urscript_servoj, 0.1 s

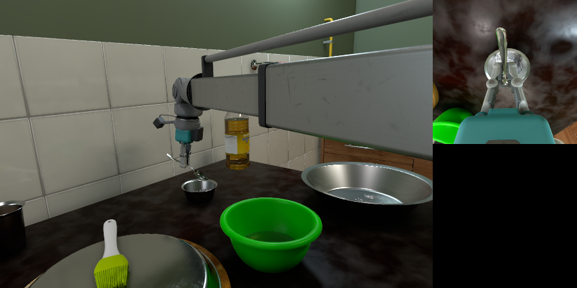R joints 66 263 264 6 -85 136, 479 -930 863, 13 -4 -99, -39 -92 -1, 5. Torso joints 556. Camera 393 -200 1076, 0 -98 -22, -100 2 -5
servoj([1.1582, 0.263, 0.264, 0.1034, -1.4808, 2.3777])
rq_move(236)
set_torso([0.556])

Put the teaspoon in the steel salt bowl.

servoj([1.1586, 0.263, 0.263, 0.1028, -1.4804, 2.3767])
rq_move(255)
set_torso([0.548])
